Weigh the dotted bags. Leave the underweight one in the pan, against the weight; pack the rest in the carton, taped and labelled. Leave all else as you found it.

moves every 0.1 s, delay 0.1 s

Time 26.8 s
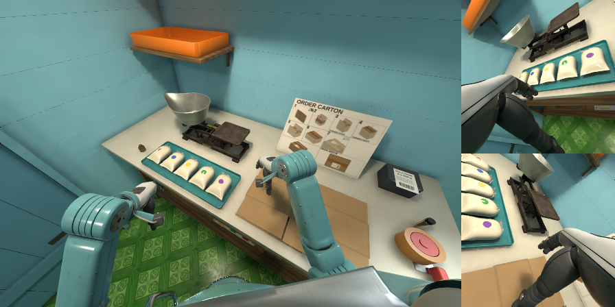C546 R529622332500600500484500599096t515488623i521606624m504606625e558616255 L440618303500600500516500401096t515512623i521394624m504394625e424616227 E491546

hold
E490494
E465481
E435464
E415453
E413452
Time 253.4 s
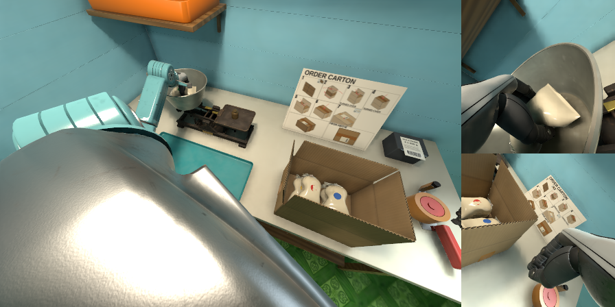C556 R638602266500600500496500600000t513539623i521548625m504549625e608568181 L444618414501599517496517402038t515482624i521430625m505429626e428596315 E549556

Lt500501500i500494501m500494500
Lt500508500i500487500m499488499
Lt501508500i500488499m499488499
Ri501502500 Lt501507500i500491499m499490499
Li500494500m500496500
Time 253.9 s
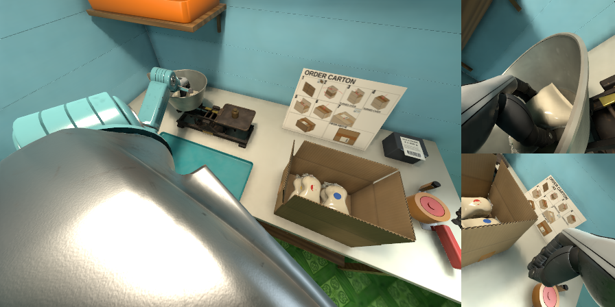C556 R638602266500600500496500600000t513540624i521548625m504549625e608568181 L444621414500599517496517402057t515489624i521418625m504418625e428597313 E549556

Rt501502499 Li500498500
Lt500501500
L500493500t500501500m500499500
L500482500
L500474500
L500473500
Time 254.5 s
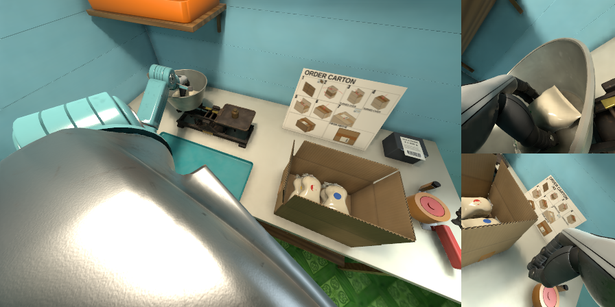C556 R638602266500600500496500600000t513539623i522548625m504549625e608568181 L444618414500598517496517402066t515494624i521413625m504413625e428596314 E549556

L500482500
L500493500
hold
hold
L500477501t500501500i500499500m500499500
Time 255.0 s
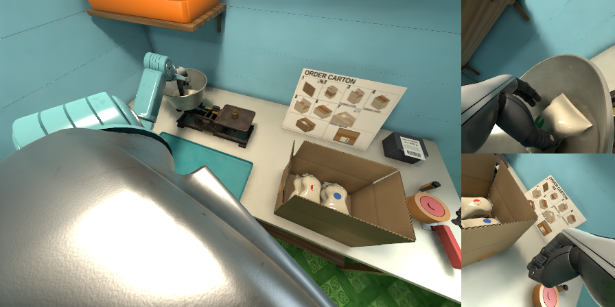C556 R638602266500600500496500600000t513539623i522548625m504549625e608568181 L444610414500598517496517402066t515494624i521413625m504413625e427594317 E549556

L502455499500501500500t500506500i500493500m500493500
L513451491500508500500t500512500i500490500m500488500
L527459482499515501500t500514499i500485499m500484500
L542475472499524502500t500513498i500488499m500487500
L554491465499531503500
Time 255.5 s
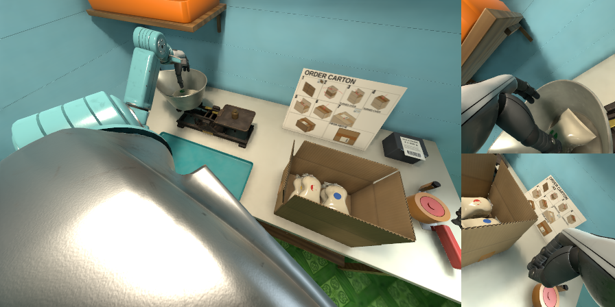C556 R639602266500600500496500600000t513539623i522548625m504549625e608568181 L450591410502599517485517403088t515505624i521402625m504401625e425588322 E549556

L559499461498534503500t500504499i500497500
R497500499500499500500 L560500459498534503500
R484498494500494500500 L559501458498534502500
R470497489500488500500 L559502457498534502500
R463496487500485500500 L557503454498534502500
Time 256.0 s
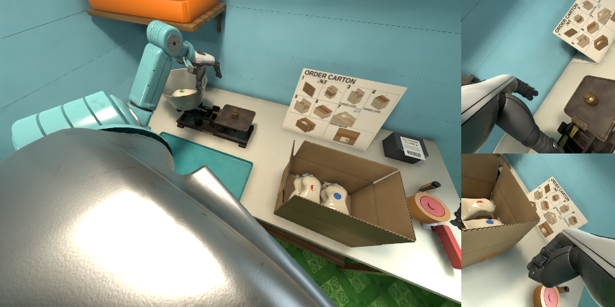C556 R637602265500600500495500600000t513539623i522548625m504549625e607568180 L478588391504599514436513424096t515512623i521395625m504394625e425588323 E549556

R462496487500485500500 L555505453498534502500e515499511
R463496486500485501500 L554507452498534502500e520500512
R463496486500485501500 L555507451498533502500e525499514
R462496486500485501500 L554506451498533502500e532499515
R462496486499485501500 L554507451498533502500e540501513
